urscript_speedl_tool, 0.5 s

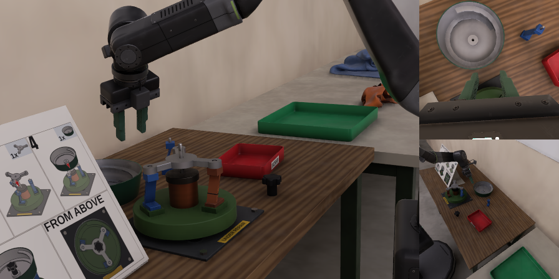R -179 297 1150, -12 93 35, 77 -13 62, 40. Base. Camera 465, -2 27 96, 100 6 0

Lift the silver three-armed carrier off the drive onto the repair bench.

speedl(in_tool([-0.167, 0.058, -0.140, 0.24, 0.54, -0.28]), a=5)
rq_move(162)
set_base([0.000, 0.000, 0.000])
